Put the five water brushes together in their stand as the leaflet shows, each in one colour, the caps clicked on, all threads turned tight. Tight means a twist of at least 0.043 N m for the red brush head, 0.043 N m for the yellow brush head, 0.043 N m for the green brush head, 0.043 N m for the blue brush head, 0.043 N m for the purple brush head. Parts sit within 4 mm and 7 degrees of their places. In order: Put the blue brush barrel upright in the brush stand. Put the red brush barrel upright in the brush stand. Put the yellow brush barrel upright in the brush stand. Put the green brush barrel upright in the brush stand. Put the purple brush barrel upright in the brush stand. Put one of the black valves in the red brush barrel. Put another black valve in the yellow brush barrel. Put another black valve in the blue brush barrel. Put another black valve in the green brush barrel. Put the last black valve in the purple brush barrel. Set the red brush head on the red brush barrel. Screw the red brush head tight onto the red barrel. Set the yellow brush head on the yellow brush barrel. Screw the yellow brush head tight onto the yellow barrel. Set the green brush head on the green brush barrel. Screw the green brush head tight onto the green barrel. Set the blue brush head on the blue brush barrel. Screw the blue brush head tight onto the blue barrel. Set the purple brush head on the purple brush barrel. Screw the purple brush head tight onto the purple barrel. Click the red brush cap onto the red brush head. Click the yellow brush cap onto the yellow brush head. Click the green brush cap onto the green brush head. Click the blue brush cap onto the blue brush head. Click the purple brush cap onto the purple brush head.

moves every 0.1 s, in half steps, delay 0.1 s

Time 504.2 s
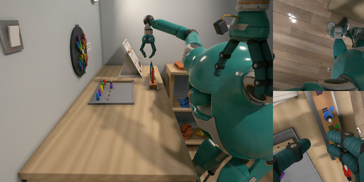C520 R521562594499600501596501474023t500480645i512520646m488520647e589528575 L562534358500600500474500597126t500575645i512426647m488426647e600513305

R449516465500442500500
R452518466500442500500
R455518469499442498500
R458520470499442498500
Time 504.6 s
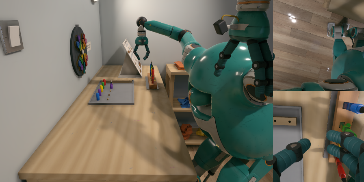C520 R510565586500600501598500517023t500480645i512520646m488520647e580529576 L562534358500600500475500597126t500575645i512426647m488426647e600513305

R458522470500442500500
R460522470500442500500
R462522469500442500500
R462522469499442498500
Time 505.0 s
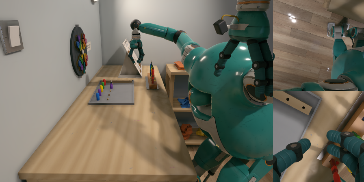C520 R500570580500600501582499558023t500480645i512520646m488520647e572530576 L562534358500600500475500597126t500575645i512426647m488426647e600513305

R462520469499440498500
R462520471500442500500
R462520471500442500500e468494494
R462520469500442500500e468490492
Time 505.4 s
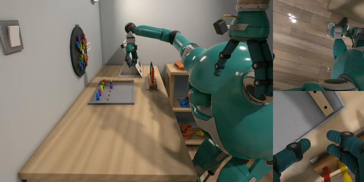C520 R492574573501600502549498587023t500480645i512520646m488520647e565530576 L562534358500600500474500597126t500575645i512426647m488426647e600513305

R461520467500442500500e464502494
R458516466500442500500e459510493
R456514465503440501500
R454514465503442501500
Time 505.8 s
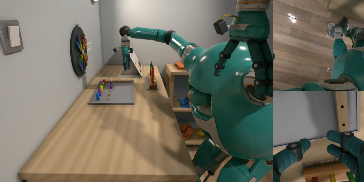C520 R483578566500600502508498600023t500480645i512520646m488520647e557530574 L562534358500600500474500597126t500575645i512426647m488426647e600513305

R453512463500442500500
R451510462500442500500
R448512461501442502500
R445516458501442502500
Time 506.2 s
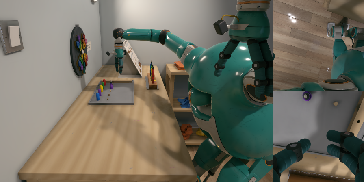C520 R473581558499600503464496593023t500480645i512520646m488520647e547529571 L562534358500600500474500597126t500575645i512426647m488426647e600513305

R451524462501448502500
R462538471501458502500
R477544483500472500500
R491540493500488500500
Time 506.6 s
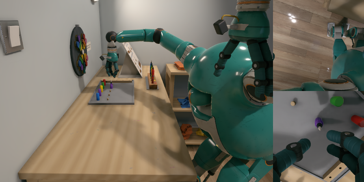C520 R462586550496600503432495573023t500480645i512520646m488520647e537526566 L562534358500600500474500597126t500575645i512426647m488426647e600513305

R500526500
hold
R500502500
hold
